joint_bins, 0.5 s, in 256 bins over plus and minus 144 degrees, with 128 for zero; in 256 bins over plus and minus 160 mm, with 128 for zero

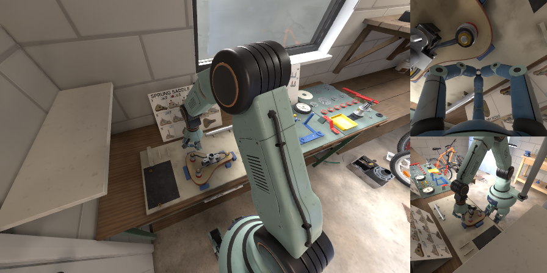R joints -9 29 105 -2 38 -6, 470 76 92, 1 0 -100, 96 28 1, 10, tips 0 -13 132, 11 6 133, -11 6 132. Torso joints 283. Base. Head -22 51. Camera 43 182 709, 59 -23 -77, -37 -93 0

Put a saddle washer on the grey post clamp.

128 116 143 128 125 118 0 128 128 128 128 128 128 128 128 128 128 128 128 128 128 128
